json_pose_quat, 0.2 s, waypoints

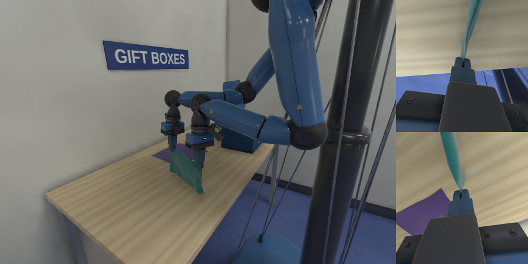R 493 178 144, 8 7 -99, 33 94 9, 2. L 295 247 144, 3 8 -100, -32 -94 -8, 2. Base. Camera -65 743 471, 56 -77 -31, -82 -57 -4
{"right": {"position": [0.493, 0.178, 0.144], "rotation": [0.033, 0.167, 0.985, 0.039], "gripper": 0.002}, "left": {"position": [0.295, 0.247, 0.144], "rotation": [0.042, -0.986, 0.164, -0.008], "gripper": 0.002}, "base": [0.000, 0.000, 0.000]}

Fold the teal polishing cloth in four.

{"right": {"position": [0.494, 0.178, 0.145], "gripper": 0.000}, "left": {"rotation": [0.042, -0.985, 0.164, -0.007], "gripper": 0.000}}
